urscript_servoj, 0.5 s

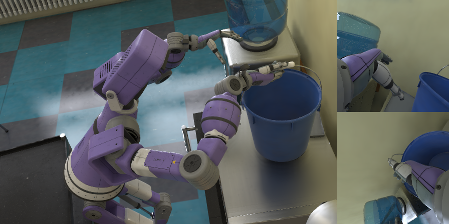R joints 133 39 -84 104 -118 40 -9, 602 37 439, 35 93 12, 77 -21 -60, 0, tips 64 96 80, 23 80 105, 4 84 111, -14 78 106. L joints 55 47 6 141 35 -84 84, 506 249 330, 70 -50 -51, -70 -63 -35, 96, tips 15 12 123, 21 -106 124, 4 -106 125, -13 -107 122. Torso joints 433. Camera 347 -1193 1457, -7 71 -70, 98 -7 -17
servoj([2.3129, 0.6755, -1.4604, 1.8110, -2.0585, 0.6936, -0.1652]) # right
rq_move(255) # right
set_thumb([0.064, 0.096, 0.080]) # right
set_index([0.023, 0.080, 0.105]) # right
set_middle([0.004, 0.084, 0.111]) # right
set_ring([-0.014, 0.078, 0.106]) # right
servoj([0.9579, 0.8228, 0.1106, 2.4535, 0.6135, -1.4588, 1.4700]) # left
rq_move(0) # left
set_thumb([0.015, 0.012, 0.123]) # left
set_index([0.021, -0.106, 0.124]) # left
set_middle([0.004, -0.106, 0.125]) # left
set_ring([-0.013, -0.107, 0.122]) # left
set_torso([0.433])

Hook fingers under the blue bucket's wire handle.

servoj([2.3098, 0.2952, -1.4865, 1.4020, -2.1103, 0.6519, -0.1615]) # right
set_index([0.024, 0.079, 0.104]) # right
servoj([0.9788, 0.8273, 0.1104, 2.4541, 0.6245, -1.4688, 1.4734]) # left
set_torso([0.430])
